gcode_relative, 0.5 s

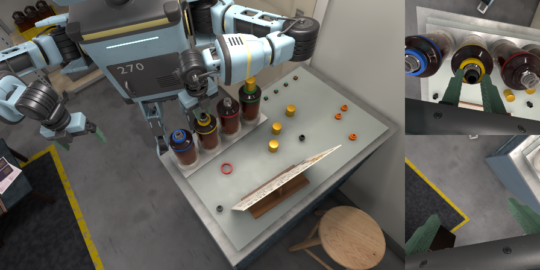R 379 -197 287, 0 0 -100, 0 100 0, 110. L 312 179 237, 0 0 -100, -41 91 0, 29. Base. Camera 811 207 910, -53 -5 -85, 13 98 -14

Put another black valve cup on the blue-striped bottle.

T2 G91 G1 X21.9 Y-12.1 Z21.9 A0.4 B-0.1 C-8.7 S31.6
